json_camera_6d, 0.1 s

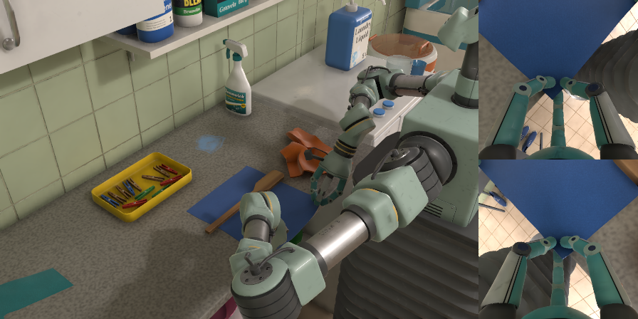R 224 112 1369, -37 86 34, 34 -21 91, 10, tips 0 -12 147, 11 6 147, -12 7 147. L 81 220 1225, 16 47 87, 78 -60 18, 13, tips 0 13 147, 12 -7 147, -14 -8 146. Camera 920, -2 -81 -59
{"right": {"position": [0.224, 0.112, 1.369], "rotation": [-0.862, -0.458, 0.218, 0.344, -0.212, 0.914], "gripper": 0.010, "thumb": [0.000, -0.012, 0.147], "index": [0.011, 0.006, 0.147], "middle": [-0.012, 0.007, 0.147]}, "left": {"position": [0.081, 0.220, 1.225], "rotation": [-0.605, -0.646, 0.466, 0.780, -0.600, 0.180], "gripper": 0.013, "thumb": [0.000, 0.013, 0.147], "index": [0.012, -0.007, 0.147], "middle": [-0.014, -0.008, 0.146]}}

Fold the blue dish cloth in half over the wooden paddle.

{"right": {"position": [0.227, 0.113, 1.370], "rotation": [-0.862, -0.457, 0.219, 0.345, -0.213, 0.914], "gripper": 0.000, "thumb": [0.000, -0.007, 0.147], "index": [0.006, 0.003, 0.147], "middle": [-0.008, 0.004, 0.147]}, "left": {"position": [0.082, 0.222, 1.223], "rotation": [-0.605, -0.646, 0.466, 0.780, -0.600, 0.180], "gripper": 0.004, "thumb": [0.000, 0.008, 0.147], "index": [0.007, -0.004, 0.147], "middle": [-0.010, -0.006, 0.146]}}
